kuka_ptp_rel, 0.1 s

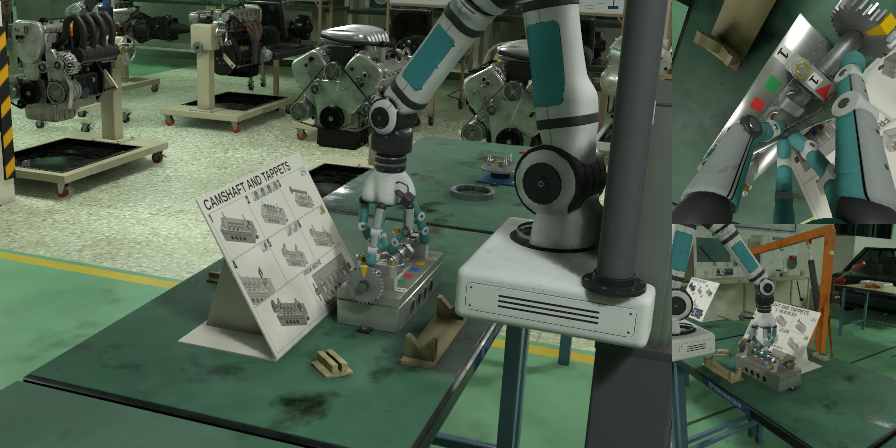R joints 18 4 138 0 38 -4, 392 -105 128, 1 0 -100, 97 -24 1, 10, tips 0 -12 146, 95 -30 144, 8 11 146, -8 10 146, -89 -29 145. Torso joints 658. Base. Camera -186 1496 674, 38 -88 -29, -92 -40 3

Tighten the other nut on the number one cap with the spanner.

PTP_REL {A1 0.50, A2 0.00, A3 0.03, A4 -0.10, A5 -0.28, A6 -0.61}
GRIP(6.8)
